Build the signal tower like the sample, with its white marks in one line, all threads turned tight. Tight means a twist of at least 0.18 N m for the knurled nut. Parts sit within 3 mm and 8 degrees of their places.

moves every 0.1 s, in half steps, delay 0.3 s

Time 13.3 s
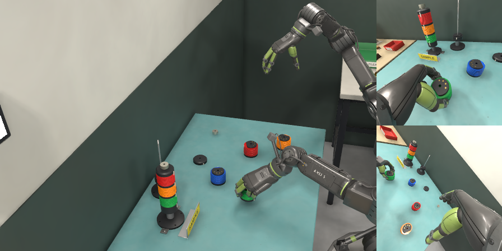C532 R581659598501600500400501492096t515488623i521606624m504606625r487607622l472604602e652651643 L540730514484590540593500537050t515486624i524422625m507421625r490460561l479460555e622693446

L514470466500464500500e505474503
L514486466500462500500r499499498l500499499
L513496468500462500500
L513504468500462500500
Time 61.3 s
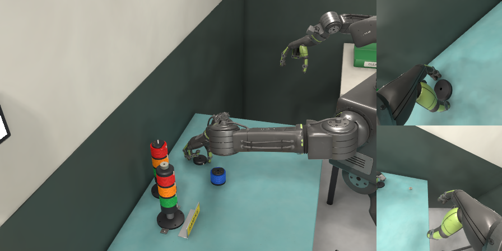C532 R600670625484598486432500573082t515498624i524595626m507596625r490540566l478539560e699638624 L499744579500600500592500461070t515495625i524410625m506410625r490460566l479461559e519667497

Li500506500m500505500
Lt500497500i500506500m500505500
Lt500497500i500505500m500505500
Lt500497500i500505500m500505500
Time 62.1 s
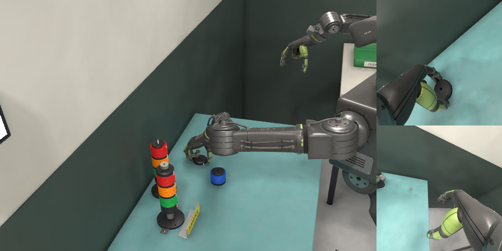C532 R600670625485598486432500573082t515498624i524595626m507596625r490540566l478539560e699638624 L499744579500600500592500461055t515491625i524420625m506420625r490460567l479461560e519667497

Lt500489499i500505500m500504499r500500498l500500499
Lt501477497i499511499m500508498r500500497l500500497
L501494498t502469494i499515497m500513496
L501480498t502471495r500500497
L501462498t502470494i498517497m499516495r500500497l501499498
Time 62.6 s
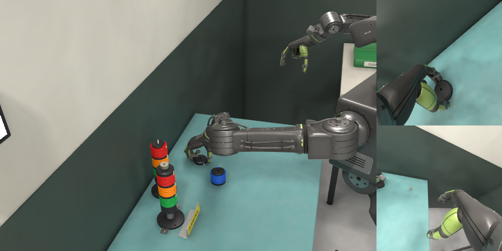C532 R600670625485598486432500573082t515498624i524595626m507596625r490540566l478539560e699638624 L499744579500600500592500461053t515491625i524422625m506423625r490460566l479461560e519667497

L499436494r500500497l501499498
L498416492500498500500t502469494m499515496r500500497l501499498
L493402484500494500500r500500497l500500498e493452481
Re500498500 L489394479500492500500e495446478
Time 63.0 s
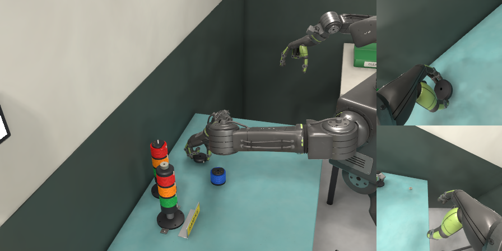C532 R600670625485598486432500573082t515498624i524595626m507596625r490540566l478539560e699638624 L499741579500600500592500461050t515488624i524423625m507424625r490460562l479460557e518665496

L485392474500490500500i499516497r500499497l500500498e497448475
L486394473500490500500e499456476
L486392473500490500500e501456479
L486392473500490500500r499499499l500499498e503456480
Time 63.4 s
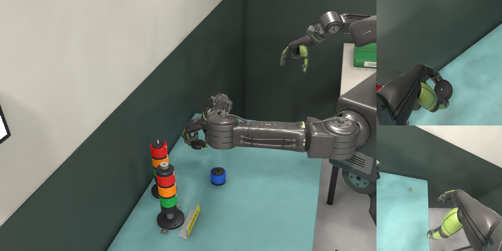C532 R600670625484598486432500573082t515498624i524595626m507596625r490540566l478539560e699638624 L497720577500600500593500464050t515489624i523423625m506424625r490460559l479460554e517655491

L486394470498488499500e505458484
L482398465498486499500e506460483
L472414447500480500500r500499499e504470474
L460436428500472500500e502482463
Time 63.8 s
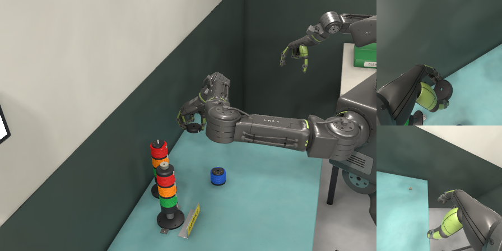C532 R600670625485598486432500573082t515498624i524595626m507596625r490540566l478539560e699637624 L494697571500600501596500472050t515489624i524423625m506424625r490459557l479459552e517645486

L449470415500466500500e500492458
L445496410500464500500
L446512408500462500500
L448516409500462500500
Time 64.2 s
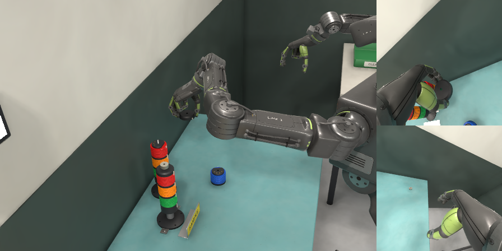C532 R600670625484598486432500573082t515498624i524595626m507596625r490540566l478539560e699638624 L488679560500600500599500487050t515489624i524423625m506424625r490458556l478459551e518639479

L451514411500464500500
L454512418499468502500
L465510438499476502500e503504476
L478506460500484500500
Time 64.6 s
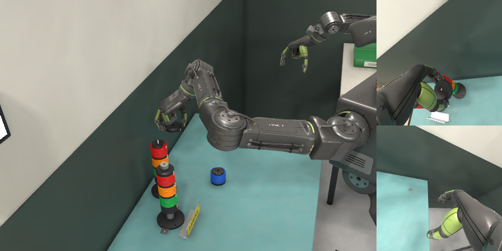C532 R600670625485598486432500573082t515498624i524595626m507596625r490540566l478539560e699638624 L476680540500600501599499515050t515489624i524423625m506424625r490458556l478459551e518641468

L491500480500492500500
hold
hold
hold
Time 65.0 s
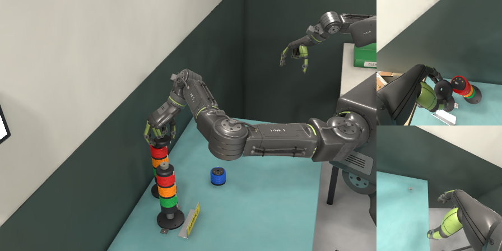C532 R600670624485598486432500573082t515498624i524595626m507596625r490540566l478539560e699638624 L468683527500600501594500533050t515489624i524423625m506424625r490458556l478459551e518643462

hold
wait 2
L504496500
hold
hold
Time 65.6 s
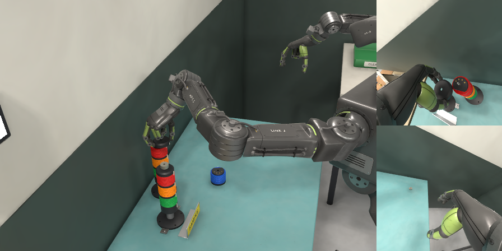C532 R600670624485598486432500573082t515498624i524595626m507596625r490540566l478539560e699638624 L467683526500600500594500534050t515489624i524423625m506424625r490458556l478459551e518643462

hold
L495500516
L487502532
L483504546502500501500
L482508548
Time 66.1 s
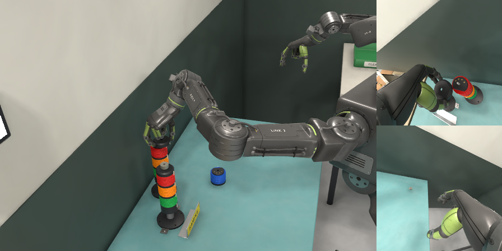C532 R600670625485598486432500573082t515498624i524595626m507596625r490540566l478539560e699638624 L468683526500600500594500534050t515489624i524423625m506424625r490458556l478459551e518643462

L488516530
L498522511502500501500
L502522497
L503520495
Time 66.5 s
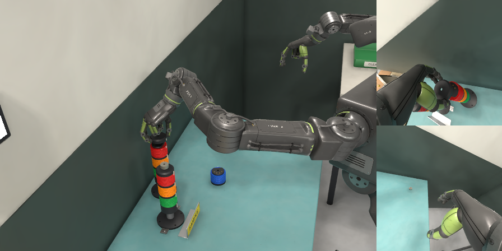C532 R600670625485598486432500573082t515498624i524595626m507596625r490540566l478539560e699638624 L464685535500600501594500534050t515489624i524423625m506424625r490458556l478459551e517643471

L502518497t504469494i498516497r500499500
L502516501
L502508501
hold
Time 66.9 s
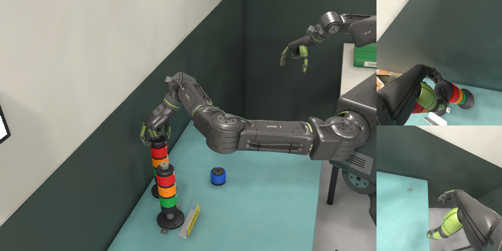C532 R600670624485598486432500573082t515498624i524595626m507596625r490540566l478539560e699638624 L463690536500600502594500534050t515489624i524423625m506424625r490458556l478459551e517645472

hold
Lt501476496i499512498m501510498
Lt500492499i499504499m500504499
Lt500501500i500499500m500499500
Lt500503500i500497500m499497500
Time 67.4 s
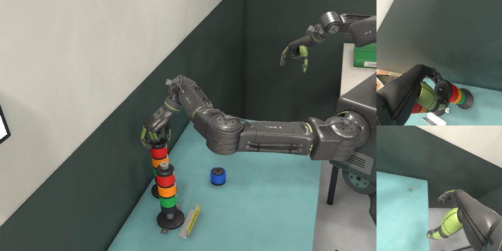C532 R600670625485598486432500573082t515498624i524595626m507596625r490540566l478539560e699638624 L463692536499600502594500534050t516489625i524423625m506425625r490457556l478459551e517646472

Lt500505500i500495500m500495500
Lt500509500i500487500m500486500r500502503l500500503
Lt499506500i500490500m500488500r500503504l500501503
Lt499502500m500492500r500502506l501502506
Lt499498500i500499500l500501504
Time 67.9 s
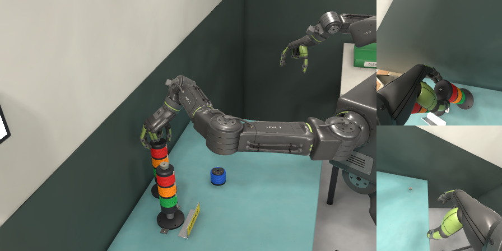C532 R600670625485598486432500573082t515498624i524595626m507596625r490540566l478539560e699638624 L463692536500600502594500534056t516492624i524420625m506422625r490457556l478459551e517646472

Ll500500503
L502492497r500500502l500500502
L504478493t500499500r500500502
L509466494r500500502e504482493
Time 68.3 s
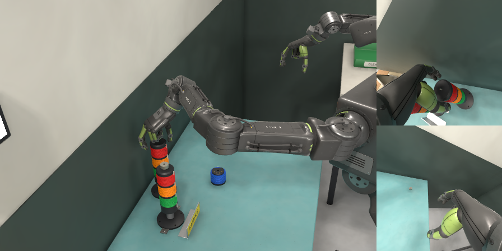C532 R600670625485598486432500573082t515498624i524595626m507596625r490540566l478539560e699638624 L463692536500600502594500534072t515498624i524410625m506410625r490460562l479460556e517646472

L519458507500508500500r500500502l500500501
L532456529500514500500l500500501
L543472560499522502500
L551492581499528502500r500500501
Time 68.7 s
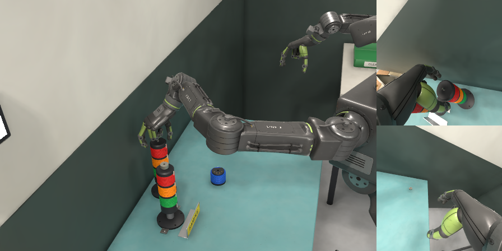C532 R600670625485598486432500573082t515498624i524595626m507596625r490540566l478539560e699638624 L464689536500600502594500534071t515496624i524410625m506410625r490460564l478460558e517644471

L553508589498530499500
L551516588498530499500e503496556
L551524585500528500500e504502554
L551532581502528501500e504506550
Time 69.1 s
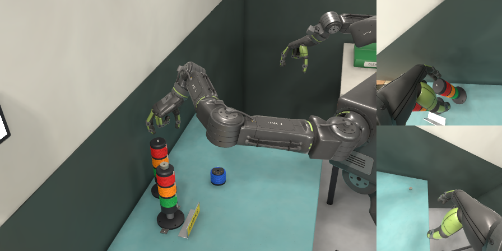C532 R600670624485598486432500573082t515498624i524595626m507596625r490540566l478539560e699637624 L472683547499600502598501519070t515496624i524410625m506410625r490460566l478460559e517641476

L548542579500528500500
L546544578500528500500
L546548578501526498500
L546548578500526500500
